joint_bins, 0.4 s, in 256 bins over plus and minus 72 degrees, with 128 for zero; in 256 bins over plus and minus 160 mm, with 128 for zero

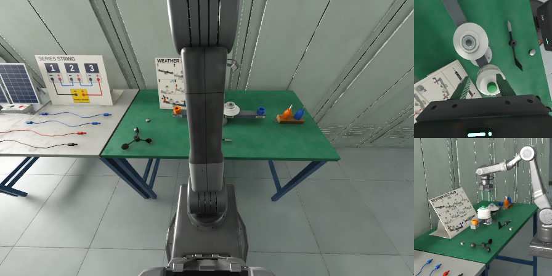R joints -3 25 77 0 79 116, 541 -41 198, 0 0 -100, -92 40 1, 60. Torso joints 350. Base. Head 0 50. Camera -92 0 588, 64 0 -77, 0 -100 0

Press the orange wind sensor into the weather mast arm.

148 132 123 128 129 65 140 128 128 128 128 128 128
